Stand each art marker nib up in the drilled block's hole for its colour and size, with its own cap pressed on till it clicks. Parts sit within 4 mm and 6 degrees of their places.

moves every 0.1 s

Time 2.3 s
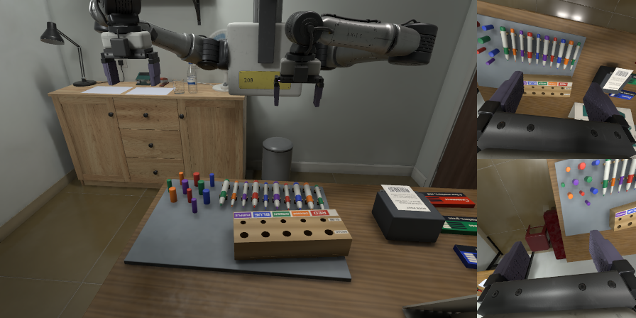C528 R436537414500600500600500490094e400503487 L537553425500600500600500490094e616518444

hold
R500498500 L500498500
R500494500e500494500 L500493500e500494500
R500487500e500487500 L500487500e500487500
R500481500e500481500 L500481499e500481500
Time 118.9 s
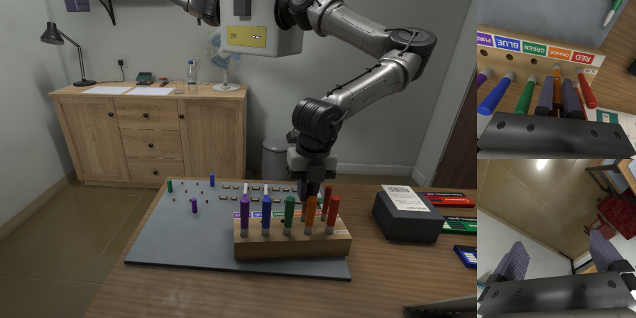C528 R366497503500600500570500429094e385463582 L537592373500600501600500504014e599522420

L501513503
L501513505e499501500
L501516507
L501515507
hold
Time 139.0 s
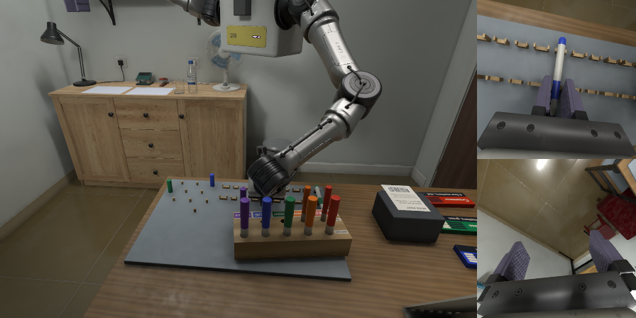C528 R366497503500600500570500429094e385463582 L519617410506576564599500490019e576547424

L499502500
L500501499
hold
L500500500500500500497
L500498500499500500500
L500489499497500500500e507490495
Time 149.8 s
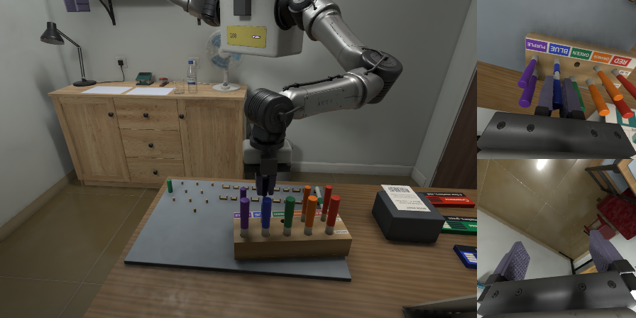C528 R366497503500600500570500429094e385463582 L513587372500600500600500504014e581534417

L500518500
L500516501e498503501
L501514502
L501513503
L501513504
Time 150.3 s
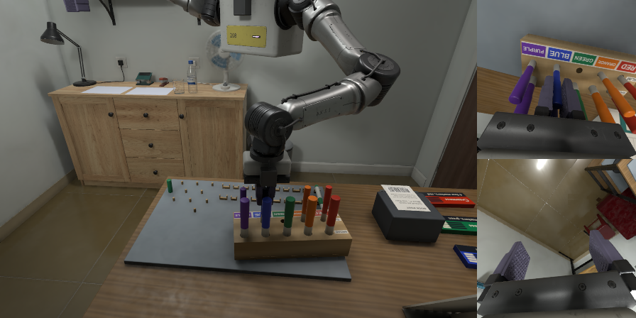C528 R366497503500600500570500429094e385463582 L513593372499600500600501504014e580536418

L502515505500500499500
L502515506
hold
hold
hold
L501506503
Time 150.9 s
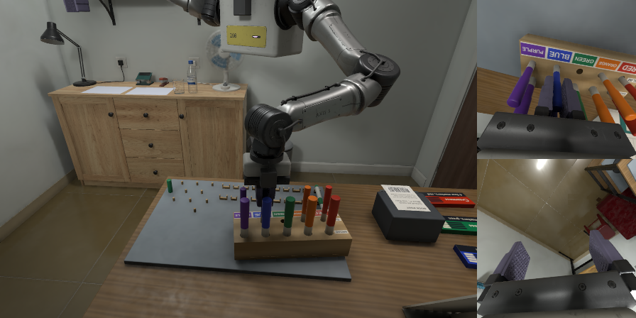C528 R366497503500600500570500429094e385463582 L513594372500600499600500504014e581536418

L500501501501500499510
L500499500501500499506
hold
hold
hold
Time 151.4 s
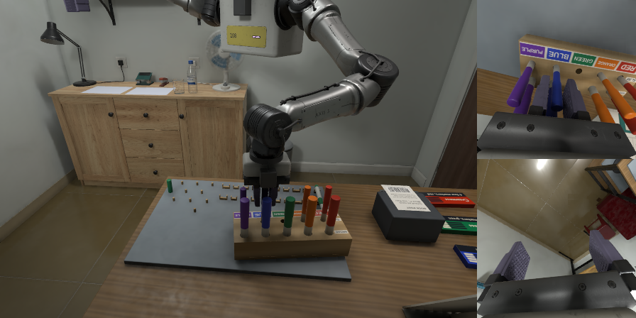C528 R366497503500600500570500429094e385463582 L513594372501600500600499504024e580536418

L499500500
hold
hold
L500498500500500500509
L500485500
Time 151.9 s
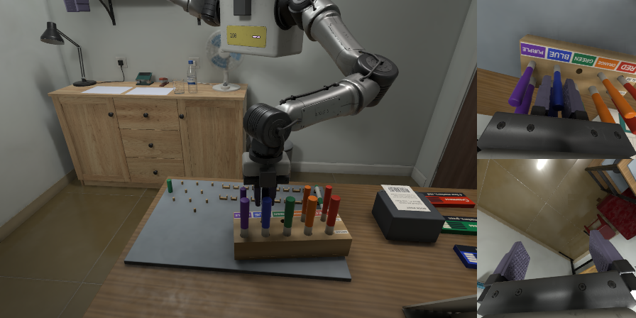C528 R366497503500600500570500429094e385463582 L513593372501600500600499504020e580536418

L501470500
L505457503503501500500
L511454509506502500500
L524469519508503500500
L537491528509503500487
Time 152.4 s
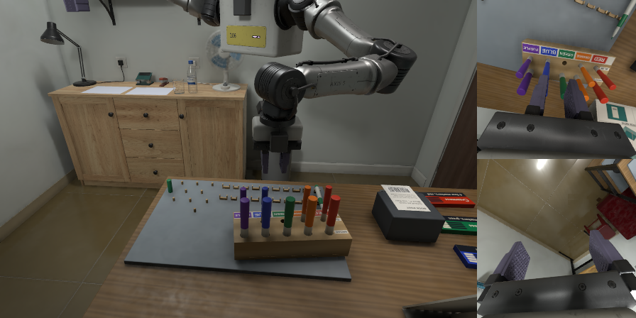C528 R366497503500600500570500429094e385463582 L520575378501600508600499501029e587528417

L543513533510503500500
L542526532510503500500
L538533530510503500500
L537535528510503500500
L536537527509503500500
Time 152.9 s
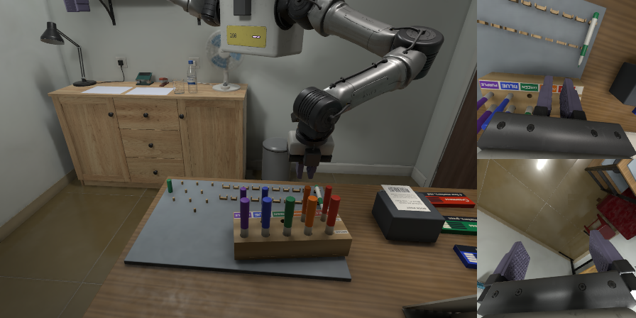C528 R366497503500600500570500429094e385463582 L542589394502597526600500495016e605521423

L535538526509503500500
L533540525509503500500e509498506
L530540523509503499500
L522534517506502499500
L514527511
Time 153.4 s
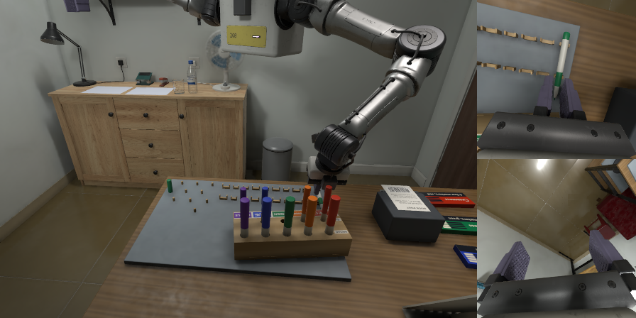C528 R366497503500600500570500429094e385463582 L557609405504592539600500491016e610521427

L506516504
L502506501500500500500
hold
hold
hold
L500505500
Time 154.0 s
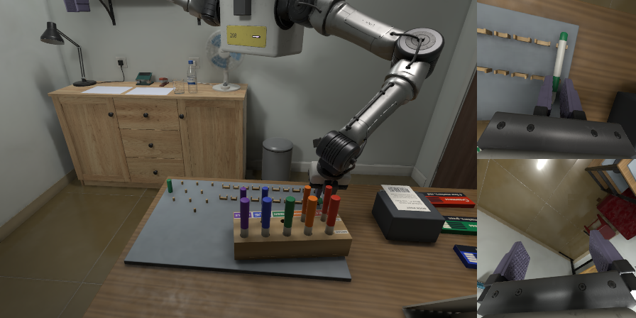C528 R366497503500600500570500429094e385463582 L558612406504592539600500490016e610523428

L500511500
L500513500
L500510500
L500507500
L500505500500500500494
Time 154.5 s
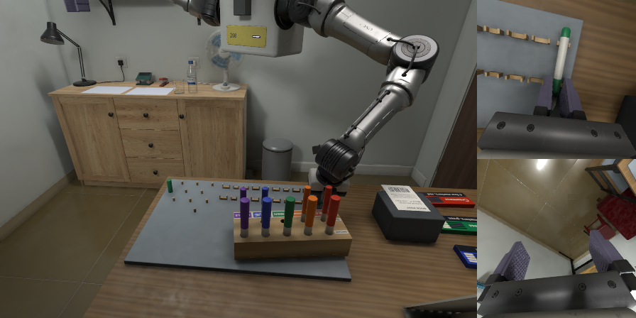C528 R366497503500600500570500429094e385463582 L558617405504592539600500490016e609527428

L500503500
hold
hold
L500501500
hold
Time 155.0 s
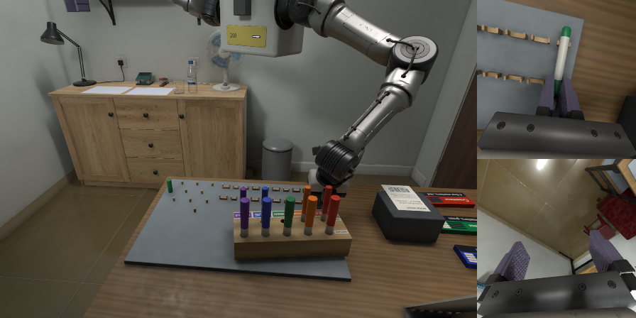C528 R366497503500600500570500429094e385463582 L558618405504592539600500490012e608527428

L500499500500500500497
L498488499498500500500
L497477496494500500500
L494476492488499500500
L491480490483498501500
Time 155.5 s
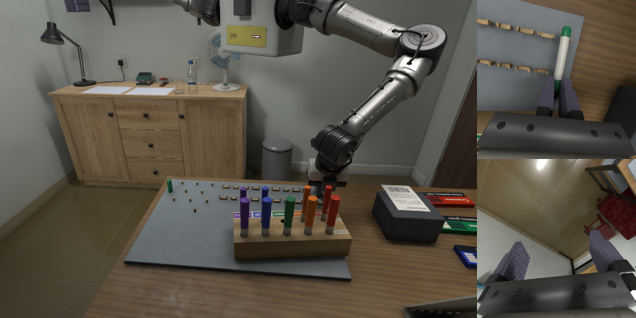C528 R366497503500600500570500429094e385463582 L556610403503596527600499491011e611521427

L489483489481499501500
L488484487480499500500
L488485486480498500500
L487485486481498501500
L487485486481499501500
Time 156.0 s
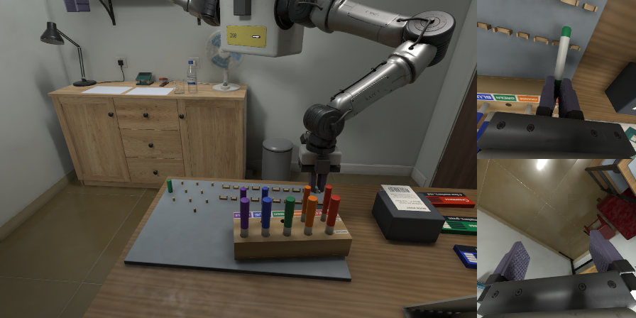C528 R366497503500600500570500429094e385463582 L549601396502600491600498495011e613514427

L486485486480499500500
L486485486480499500500
L486485485480499501500
L486485485480499501500
L486485485480499500500
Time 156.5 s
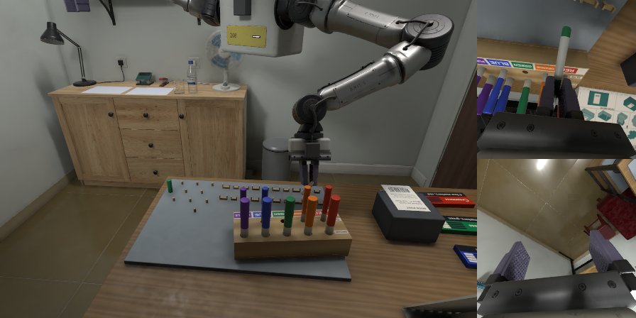C528 R366497503500600500570500429094e385463582 L542593388501589455600498498011e613515427

L486486485480498500500
L485486486480498500500
L485486486480499500500
L485486485480499500500
L484487485480499501500
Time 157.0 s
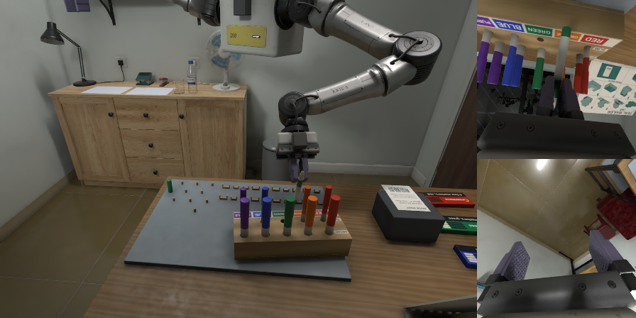C528 R366497503500600500570500429094e385463582 L534585380502567426600498502011e609524427

L484488485480499501500
L484491485480499500500e484523500
L484496485481499500500e482524500
L487506489486499500500e484523502
L491515493491499500500
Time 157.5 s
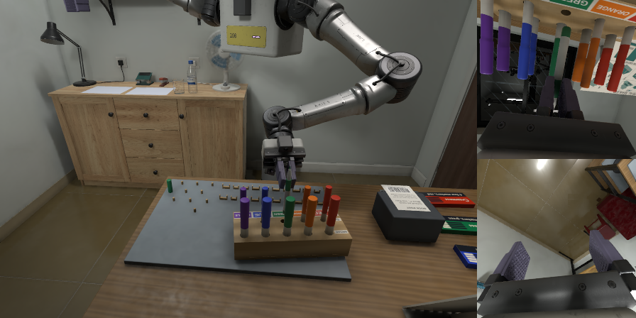C528 R366497503500600500570500429094e385463582 L526584373504541409600500504011e601537428

L496513497
hold
hold
hold
hold
hold
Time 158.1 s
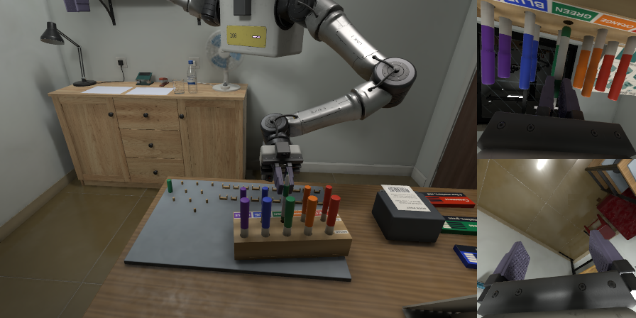C528 R366497503500600500570500429094e385463582 L525587373504539408600500504011e599540429

L500502500499501500500
L500504501
L500509501
L500513500
L500521500
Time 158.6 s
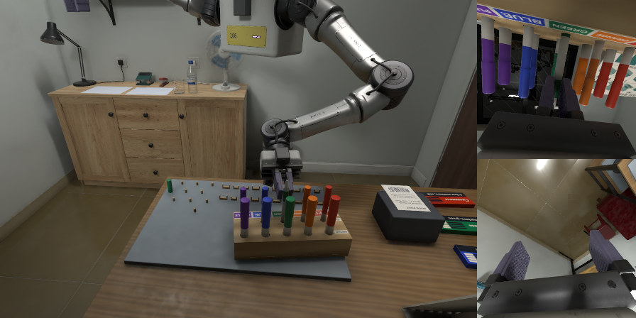C528 R366497503500600500570500429094e385463582 L525591373503539408600500503011e598542430

L500526500
L500522501
L500513501
L500506500
hold
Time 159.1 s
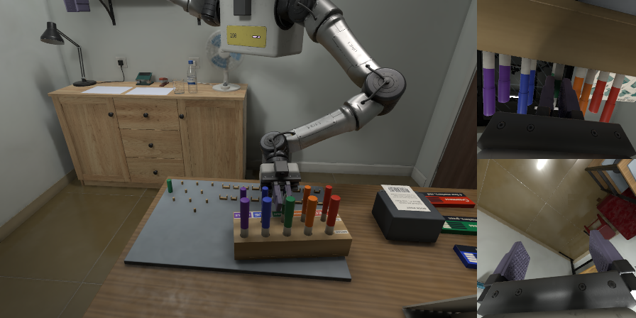C528 R366497503500600500570500429094e385463582 L525600373503539408600500503011e596547432

hold
L500500500
L500500500500500500510
hold
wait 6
L500499502
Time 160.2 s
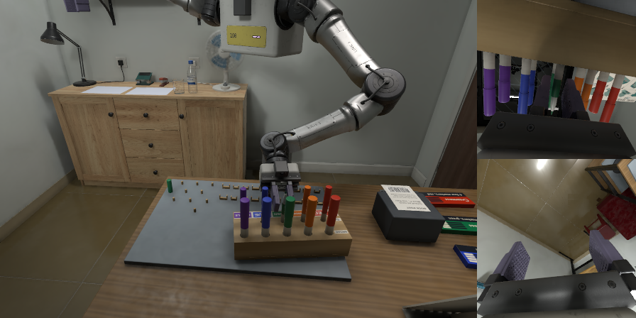C528 R366497503500600500570500429094e385463582 L525600373503539408600500503021e596547432

L499493512
L496488524502500500500e505494499
L486488534508500501500e499497498
L474491537515500501500
L463495535519500501500
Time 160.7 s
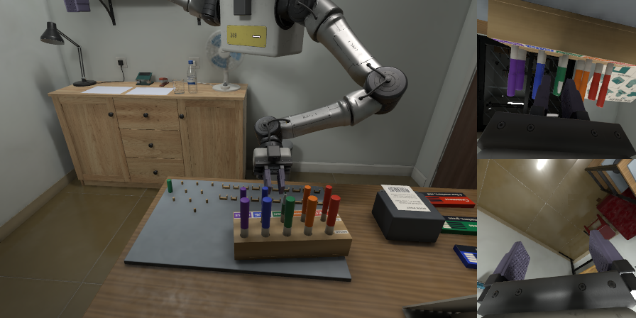C528 R366497503500600500570500429094e385463582 L520595387503549413600500503021e596547431

L458500531520500501500
L456503527519500501500
L455504524519500501507e461519498
L454506523520500501500e458517498
L454506521520500501500e456516501
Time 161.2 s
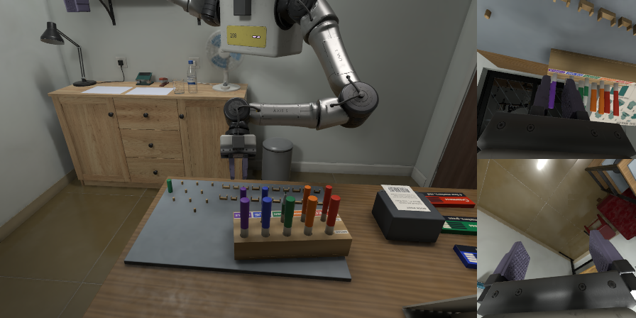C528 R366497503500600500570500429094e385463582 L496596401502577436600501503022e577557431

L454507521519500501500e455515504
L453508521519500501500e453513505
L454509520519500501500
L453508520520500501500
L454509520520500501500
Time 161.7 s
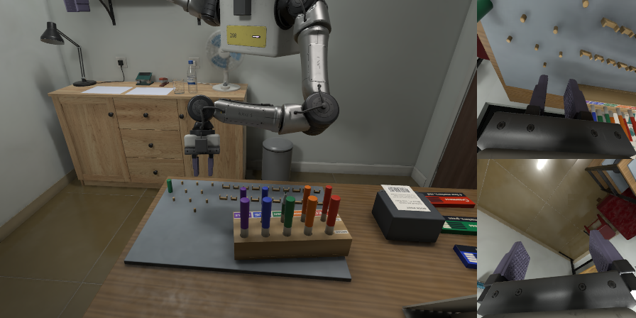C528 R366497503500600500570500429094e385463582 L471601413501595467600500504028e552564435

L453509519519500501500
L453511518519500501500
L455512517518500501500
L465515513511500501500
L477515508505500500500
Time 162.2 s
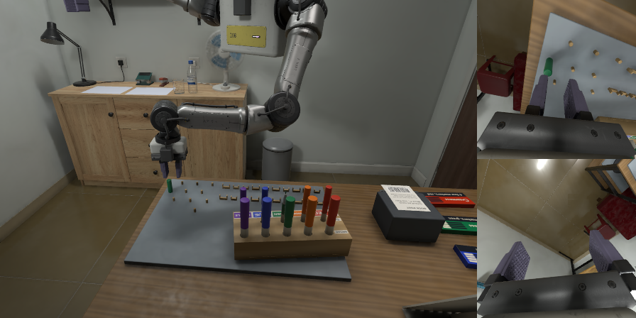C528 R366497503500600500570500429094e385463582 L448607422500600499600500504028e528564441

L490510504
hold
L501501500
L501501500
hold
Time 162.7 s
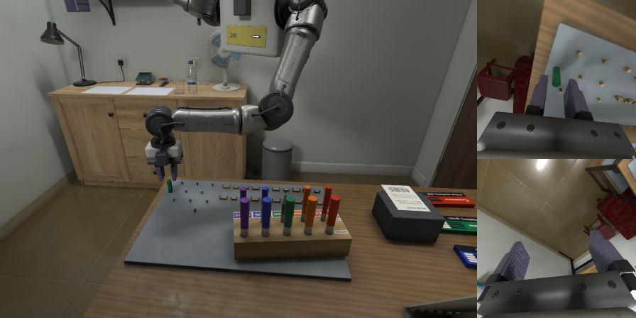C528 R366497503500600500570500429094e385463582 L445610423500600500600500504028e524564443

hold
L500499499
hold
hold
hold
L500510500500500501500
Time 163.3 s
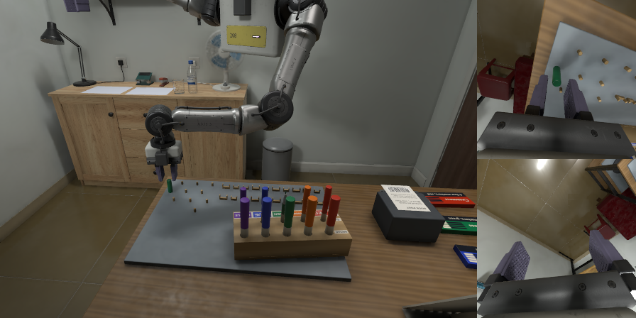C528 R366497503500600500570500429094e385463582 L445610423500600500600500504028e524564443

L500519500
L501523501e499502502
L500520500500500500480
L500513499
L500506500
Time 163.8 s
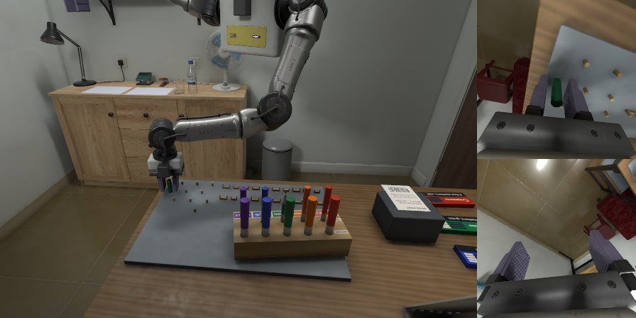C528 R366497503500600500570500429094e385463582 L445619423500600500600500504025e524565444

hold
hold
hold
L500498500
L501486499
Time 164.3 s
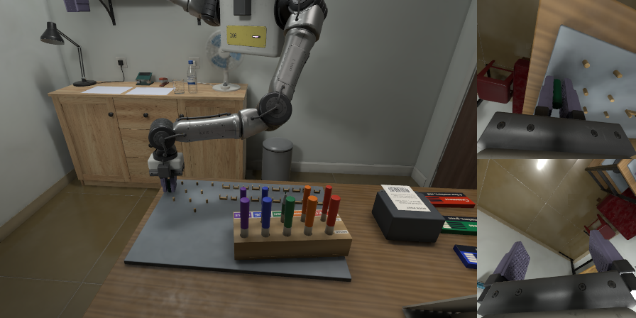C528 R366497503500600500570500429094e385463582 L445619423500600500600500504014e524565444

L505473497
L516464489
L528463483
L537467477
L541473475
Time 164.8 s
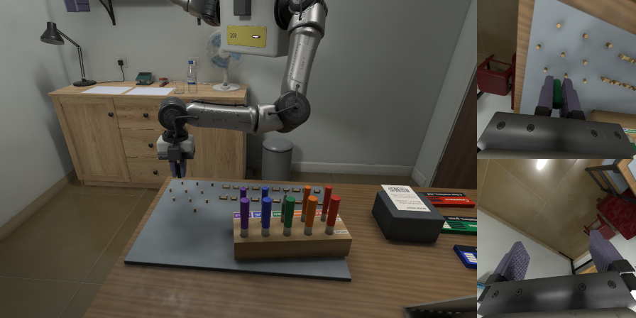C528 R366497503500600500570500429094e385463582 L458601415499600500600501504014e535563437

L543477473
L545480473
L545482472e540488484
L546484472
L546484471
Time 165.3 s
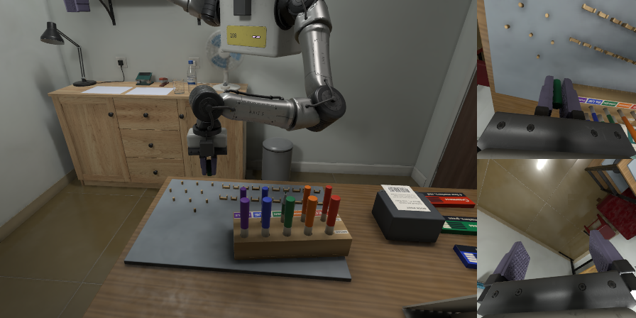C528 R366497503500600500570500429094e385463582 L482590400499600500600501504014e556558429

L546485471
L546487472
L546487471
L546488471
L546489471
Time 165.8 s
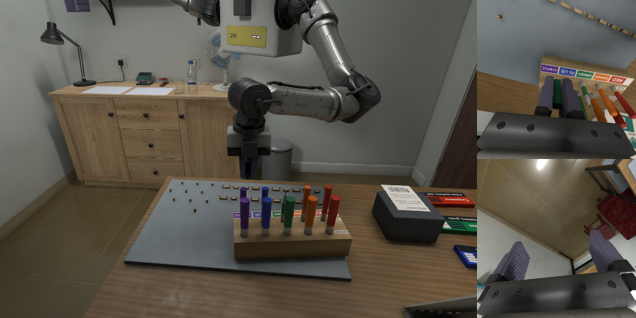C528 R366497503500600500570500429094e385463582 L507583384499600500600501504014e575549425

L547492471
L545494472
L535500479
L523506486
L511506493
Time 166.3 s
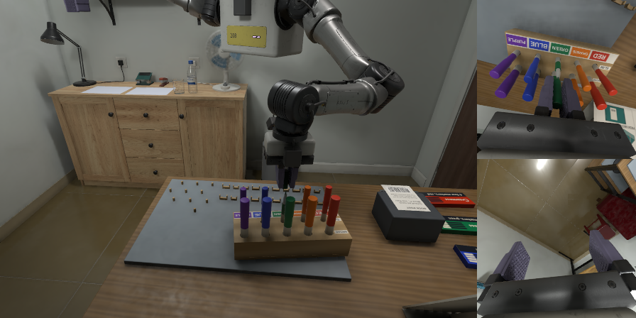C528 R366497503500600500570500429094e385463582 L525583373499600500600501504014e588542424

hold
hold
hold
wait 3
L500501501
hold
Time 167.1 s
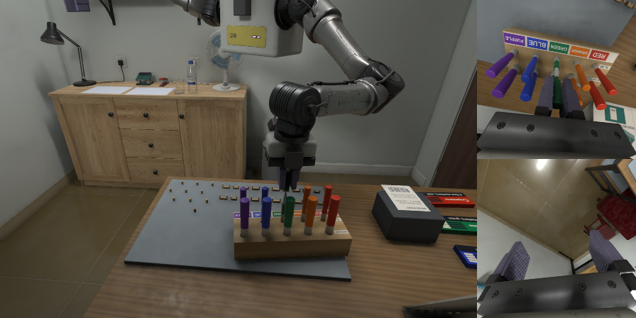C528 R366497503500600500570500429094e385463582 L525583373500600500600500504014e588542424

hold
hold
L500503500
L500507500500500499500
L500514500
L500517499
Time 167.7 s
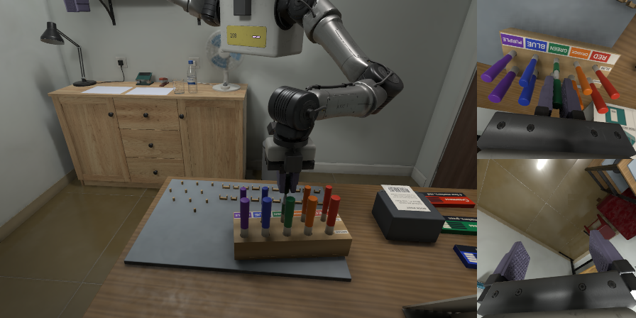C528 R366497503500600500570500429094e385463582 L525586373500600500600500504014e588543425

L500518500
L500515500
L500514501
L501513503
L501512504
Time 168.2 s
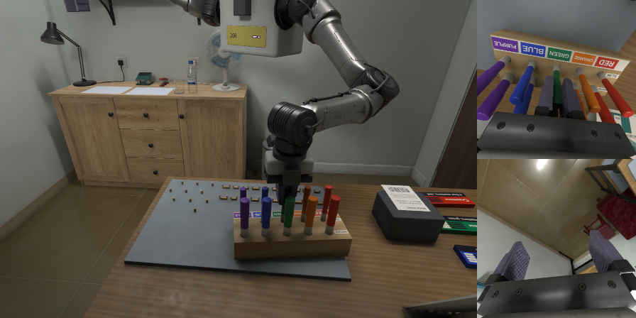C528 R366497503500600500570500429094e385463582 L525593372500600500600500504014e587546426

L501514506
L501515506
hold
hold
hold
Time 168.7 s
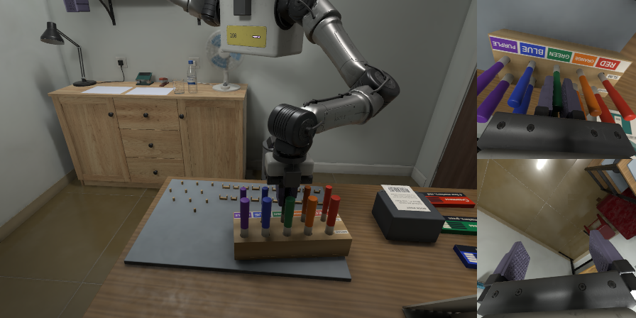C528 R366497503500600500570500429094e385463582 L525594372500600499600500504014e587546427

L501505503
L500500501501500500510
L500499500501500500506
hold
hold
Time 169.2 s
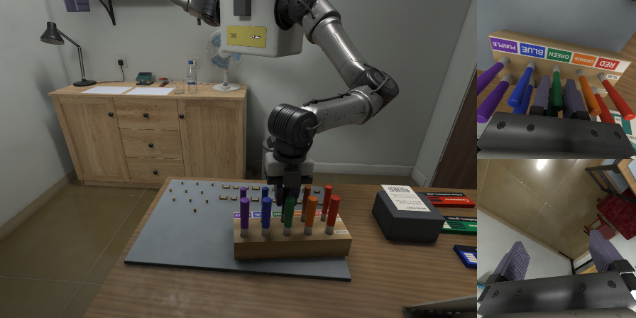C528 R366497503500600500570500429094e385463582 L525594373500600500600500504024e587546426

L500498500500500500506
L500489500
L500477500500500500540
L500465505
L499461512e511484495
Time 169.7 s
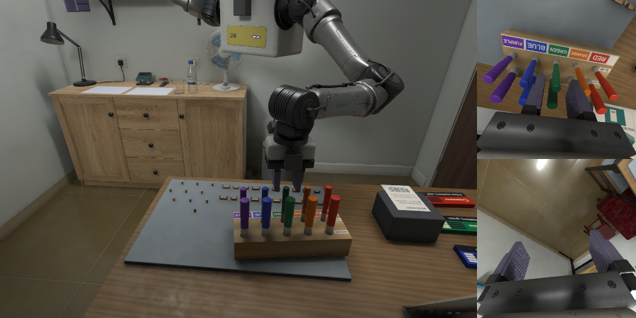C528 R366497503500600500570500429094e385463582 L525583374500600500600500504039e589543425

L499469526
L498481537
L498492536
L499497527
L499499514
